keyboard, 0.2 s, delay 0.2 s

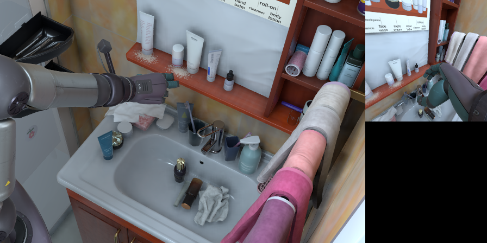R -27 951 831, 12 79 60, 98 -18 4, 54, tips 15 12 124, 24 81 125, 6 81 125, -10 40 66, -22 39 60. Camera 1542, 3 80 60, 100 -4 0

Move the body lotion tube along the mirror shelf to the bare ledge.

> a20 f13 w37 i5 e6 j1
